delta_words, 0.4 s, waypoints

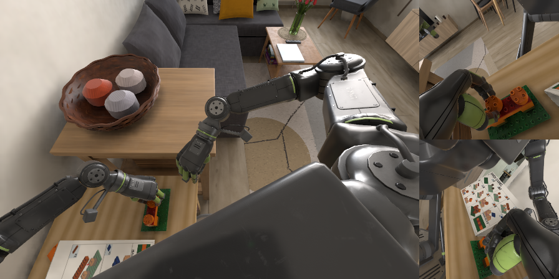R -46 496 166, -14 94 -30, -52 -33 -79, 0, tips 21 44 80, 17 48 125, 6 43 74, -10 40 67, -22 39 60. L -207 620 127, 1 100 -10, -100 1 -1, 24, tips 15 -25 124, 24 -65 125, 6 -64 125, -10 -43 56, -22 -42 51. Base. Head -26 58. Camera 1423, 0 85 53, 100 0 0

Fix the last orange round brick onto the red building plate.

R right 0t500500500i500499500m500500500r500500500l500500500 L left 4 down 3 near 4 tipaway 2 close 15t502483496i499509497m500507497r500500500l501501501 B500500500
